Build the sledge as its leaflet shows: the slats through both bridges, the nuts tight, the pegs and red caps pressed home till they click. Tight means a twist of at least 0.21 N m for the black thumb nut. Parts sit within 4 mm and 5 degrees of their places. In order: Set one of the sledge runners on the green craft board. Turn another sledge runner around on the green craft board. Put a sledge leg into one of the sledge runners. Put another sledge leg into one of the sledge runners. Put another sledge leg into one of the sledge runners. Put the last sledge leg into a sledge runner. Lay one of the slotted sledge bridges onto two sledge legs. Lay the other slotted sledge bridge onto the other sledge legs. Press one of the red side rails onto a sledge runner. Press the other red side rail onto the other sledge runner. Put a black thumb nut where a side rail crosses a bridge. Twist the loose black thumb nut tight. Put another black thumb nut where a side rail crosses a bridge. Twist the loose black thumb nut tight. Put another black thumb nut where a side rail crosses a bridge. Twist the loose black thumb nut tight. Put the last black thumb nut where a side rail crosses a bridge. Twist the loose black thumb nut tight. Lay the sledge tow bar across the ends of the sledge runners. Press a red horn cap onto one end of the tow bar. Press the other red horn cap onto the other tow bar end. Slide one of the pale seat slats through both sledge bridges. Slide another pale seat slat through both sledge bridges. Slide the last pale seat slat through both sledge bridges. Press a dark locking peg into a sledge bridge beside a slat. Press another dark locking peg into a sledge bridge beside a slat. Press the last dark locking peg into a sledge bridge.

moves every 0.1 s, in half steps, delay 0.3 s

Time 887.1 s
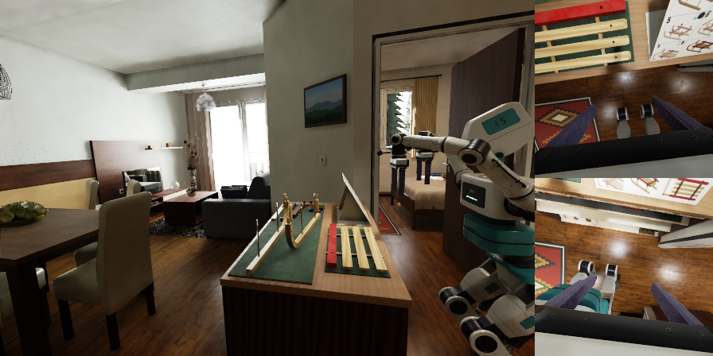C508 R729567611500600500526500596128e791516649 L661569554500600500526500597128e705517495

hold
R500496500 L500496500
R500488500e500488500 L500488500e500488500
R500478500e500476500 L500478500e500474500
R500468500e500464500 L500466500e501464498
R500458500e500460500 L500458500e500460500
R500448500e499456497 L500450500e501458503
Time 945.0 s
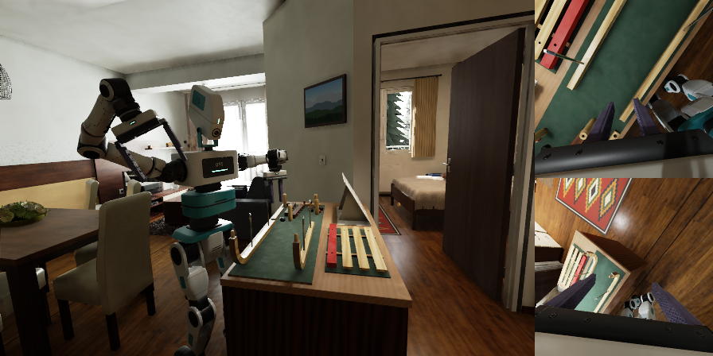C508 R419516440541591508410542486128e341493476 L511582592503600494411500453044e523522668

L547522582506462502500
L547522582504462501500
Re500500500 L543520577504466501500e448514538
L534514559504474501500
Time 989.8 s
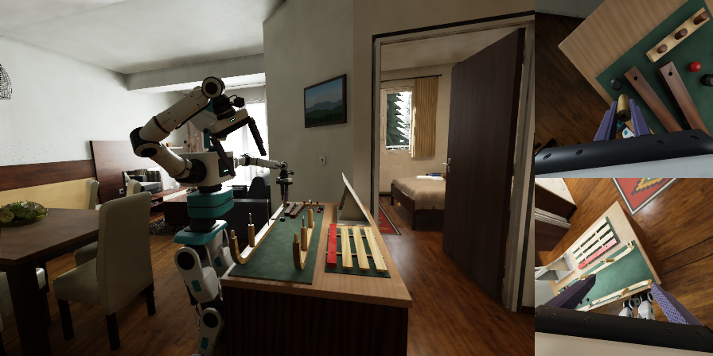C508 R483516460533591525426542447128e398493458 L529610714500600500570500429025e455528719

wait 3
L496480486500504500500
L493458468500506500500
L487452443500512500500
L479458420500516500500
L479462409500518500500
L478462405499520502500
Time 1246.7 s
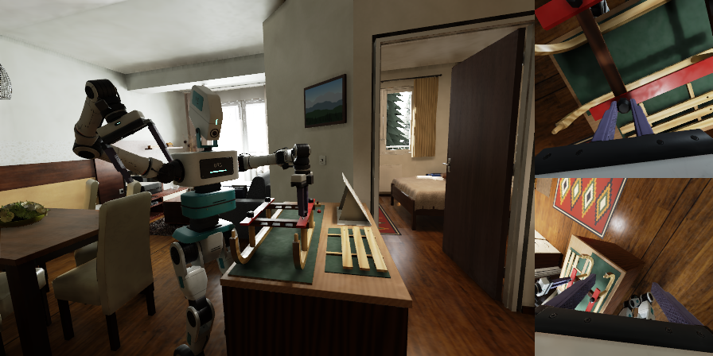C508 R408517440541591505409542491128e333492482 L535576505500600500552500585030e522519579

L500504500
L500508500
L502510501
L502510501500504500500
L502506501500528500500
L502504501500554500500
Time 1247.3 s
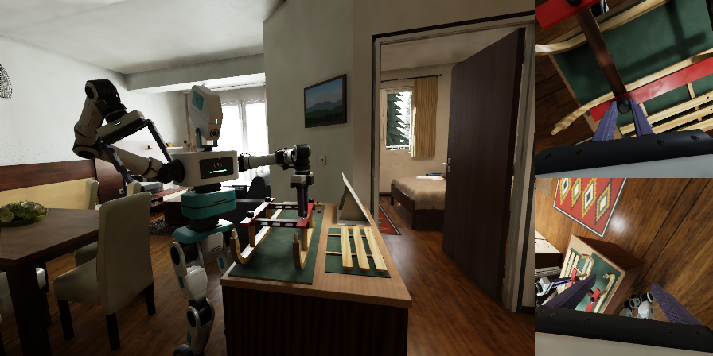C508 R408517440541591505409542491128e333492482 L535577505500600500552500585030e522519578

L502504501500580500500
L502504501500600500500
L502504501501606498500
L502504501501608498500
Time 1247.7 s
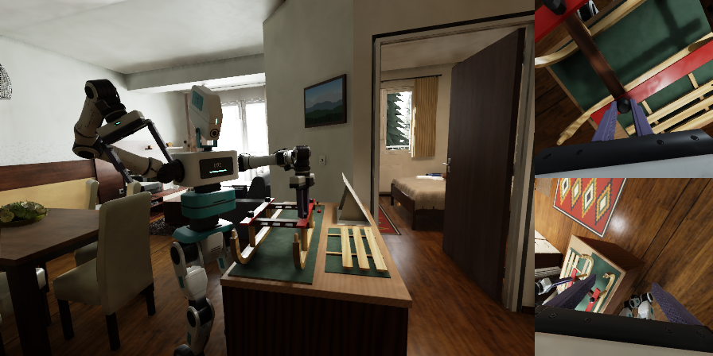C508 R408517440541591505409542491128e333492482 L535578505500600500574500567030e522520579

L502504501500608500500
L502502501501608498500
L502502501501608498500
L502502501501608498500
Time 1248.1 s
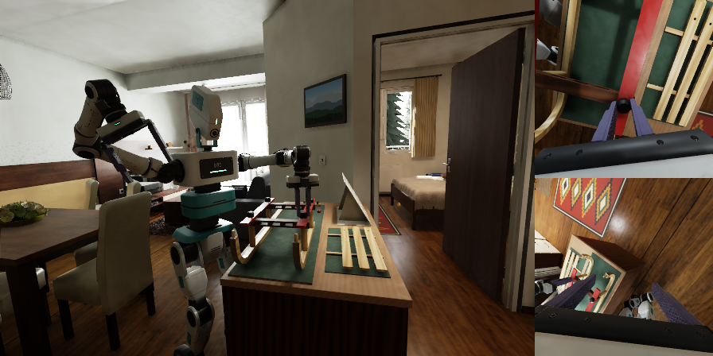C508 R408517440541591505409542491128e333492482 L535578505500600500600500503030e522520579

L502502501501608498500
L502502501501608498500
L502502501501608498500
L504502499501606498500
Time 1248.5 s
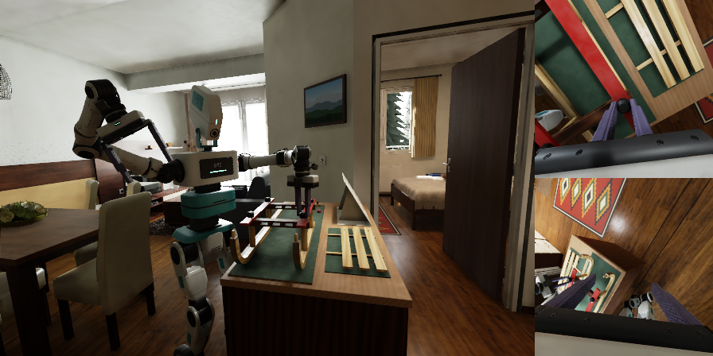C508 R408517440541591505409542491128e333492482 L535578505500600500570500429030e522520579

L504502499501606498500
L504502499501608498500
L504502499501608498500
L504502499498604499500
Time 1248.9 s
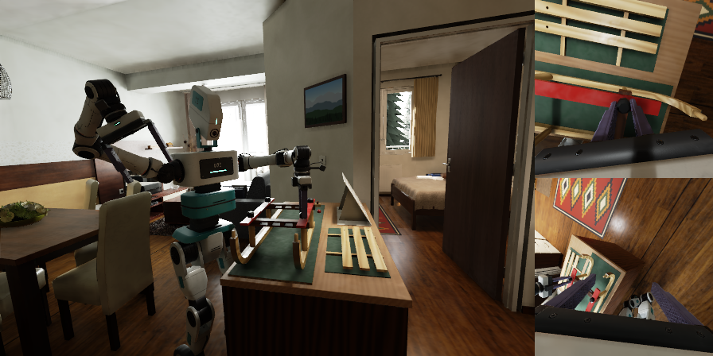C508 R408517440541591505409542491128e333492482 L535578505500600500496500400030e522520578

L504502499498588499500
L504502499499568497500
L504502499498538499500
L504502499500512500500
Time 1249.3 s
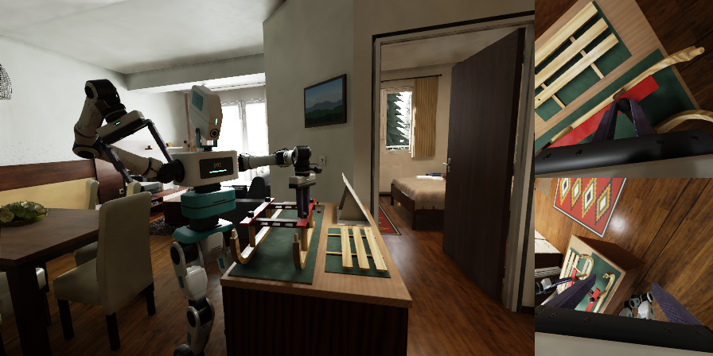C508 R408517440541591505409542491128e333492482 L535578505500600500424500435030e521520578

hold
hold
L500500500500500500500
hold
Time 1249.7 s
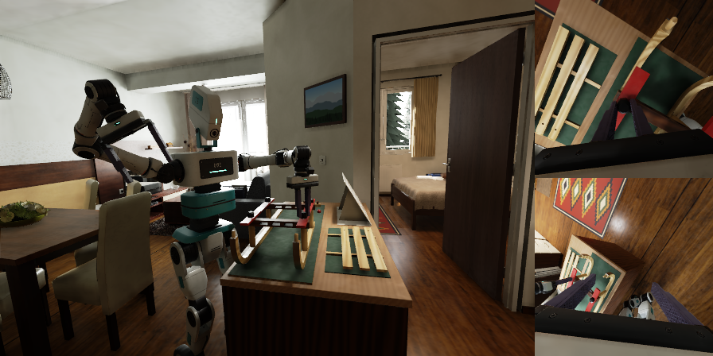C508 R408517440541591505409542491128e333492482 L535578505500600500407500462030e521520578

hold
hold
L502500501500500500511
hold
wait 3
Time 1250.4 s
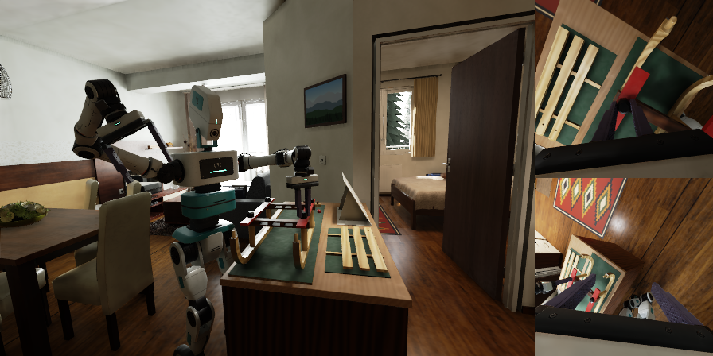C508 R408517440541591505409542491128e333492482 L535578505500600500407500463030e521520578

hold
L499500497500498500500
L501502498500476500500
L502502501498450499500
L502500501498422499500
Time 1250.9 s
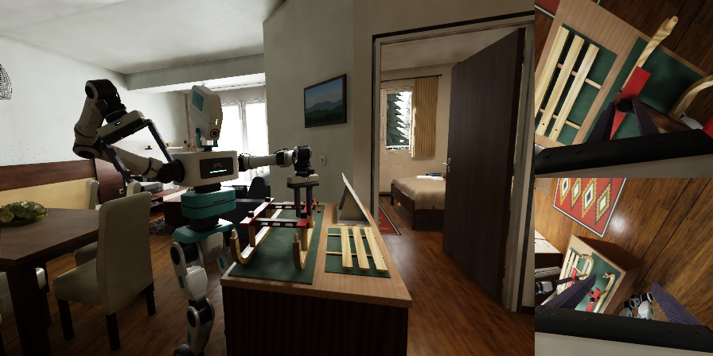C508 R408517440541591505409542491128e333492482 L535578505500600500407500463041e522520578

L500500500500402500500
L500500500500394500500
L500500500500392500500
L500500500500392500500
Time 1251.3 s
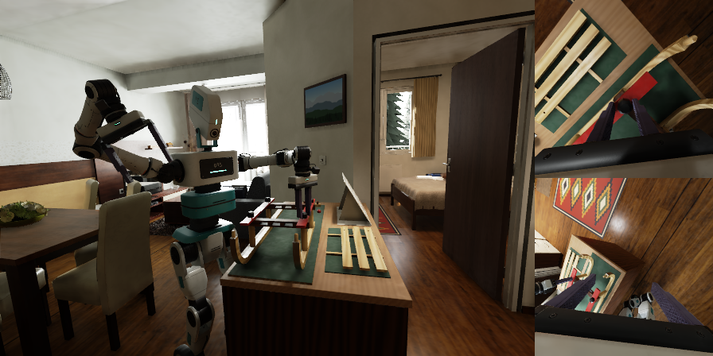C508 R408517440541591505409542491128e333492482 L535578505500600499427500432041e522520579

L500500500500392500500
L500500500500392500500
L500500500499390502500
L498500499499390502500
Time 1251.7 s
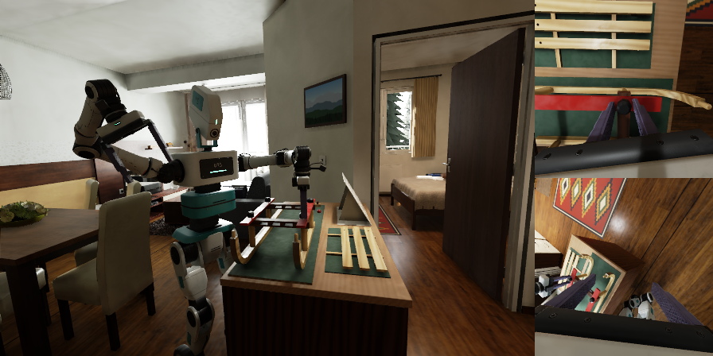C508 R408517440541591505409542491128e333492482 L535578505501600500510500400041e522520578

L500500500500392500500
L500500500500392500500
L500500500500392500500
L500500500500392500500
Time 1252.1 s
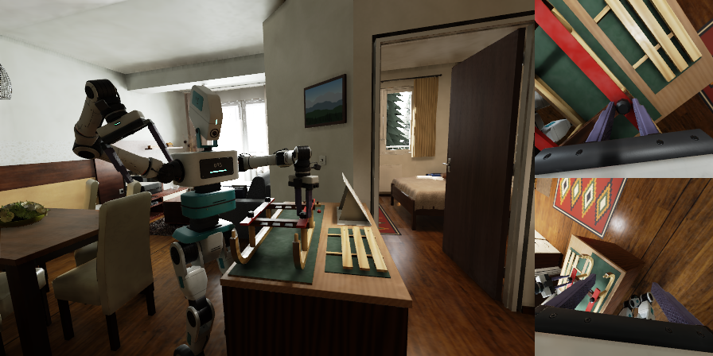C508 R408517440541591505409542491128e333492482 L535578505500600500574500433041e521520578

L500500500500392500500
L500500500500390500500
L500500500500390500500
L500500500500392500500
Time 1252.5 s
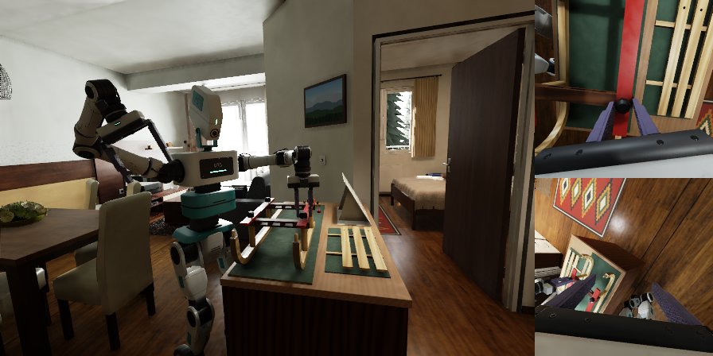C508 R408517440541591505409542491128e333492482 L535578505500600500600500509041e521520578

L500500500501392498500
L500500500501392498500
L500500500500392500500
L500500500500392500500
